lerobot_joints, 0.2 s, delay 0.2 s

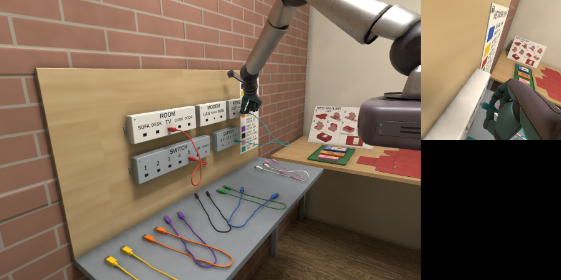R joints 7 56 -18 77 -40 26 117, 674 -285 1113, 37 0 -93, 0 -100 0, 0, tips 18 35 106, 19 56 109, 6 45 63, -10 43 56, -22 42 51. Torso joints 909. Base. Camera 79 723 1278, 61 -76 -24, -79 -62 -4
{"j1.pos": 7.2, "j2.pos": 55.5, "j3.pos": -17.9, "j4.pos": 76.7, "j5.pos": -40.4, "j6.pos": 25.6, "j7.pos": 116.9, "grip.pos": 0, "thumb_x.pos": 17.7, "thumb_y.pos": 35.1, "thumb_z.pos": 106.5, "index_x.pos": 18.5, "index_y.pos": 56.2, "index_z.pos": 109.0, "middle_x.pos": 6.4, "middle_y.pos": 44.8, "middle_z.pos": 62.9, "ring_x.pos": -9.8, "ring_y.pos": 42.6, "ring_z.pos": 55.7, "little_x.pos": -22.1, "little_y.pos": 42.0, "little_z.pos": 50.9, "t1.pos": 909.1, "forward.pos": 0.0, "left.pos": 0.0, "turn_left.pos": 0.0}

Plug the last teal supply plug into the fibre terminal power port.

{"j1.pos": 7.6, "j2.pos": 56.0, "j3.pos": -17.0, "j4.pos": 74.6, "j5.pos": -39.8, "j6.pos": 27.0, "j7.pos": 115.8, "grip.pos": 0, "thumb_x.pos": 20.7, "thumb_y.pos": 60.4, "thumb_z.pos": 87.5, "index_x.pos": 24.5, "index_y.pos": 30.9, "index_z.pos": 86.8, "middle_x.pos": 6.3, "middle_y.pos": 44.9, "middle_z.pos": 63.5, "ring_x.pos": -10.7, "ring_y.pos": 42.2, "ring_z.pos": 56.1, "little_x.pos": -21.7, "little_y.pos": 42.0, "little_z.pos": 50.9, "t1.pos": 909.2, "forward.pos": 0.0, "left.pos": 0.0, "turn_left.pos": 0.0}
